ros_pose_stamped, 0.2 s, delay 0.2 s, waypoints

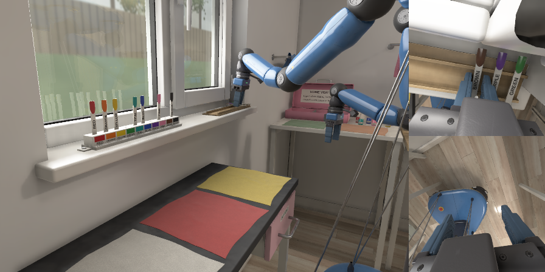R 333 -248 845, 1 5 -100, 6 -100 -5, 87. L 681 36 1002, 16 5 -99, 30 -95 0, 20. Base. Camera -218 1093 1163, 71 -66 -23, -68 -73 0
right_pose: {position: {x: 0.3327, y: -0.2479, z: 0.8455}, orientation: {x: -0.999, y: -0.030, z: -0.004, w: 0.025}}
right_gripper: {position: 0.0870}
left_pose: {position: {x: 0.6814, y: 0.0363, z: 1.0024}, orientation: {x: -0.985, y: -0.150, z: -0.083, w: 0.013}}
left_gripper: {position: 0.0202}
base: {forward: 0.0000, left: 0.0000, turn_left: 0.000}

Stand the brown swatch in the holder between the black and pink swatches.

right_pose: {position: {x: 0.3327, y: -0.2473, z: 0.8460}, orientation: {x: -0.999, y: -0.030, z: -0.007, w: 0.024}}
left_pose: {position: {x: 0.6811, y: 0.0365, z: 1.0028}, orientation: {x: -0.985, y: -0.150, z: -0.083, w: 0.013}}
left_gripper: {position: 0.0142}
base: {forward: 0.0000, left: 0.0001, turn_left: 0.000}
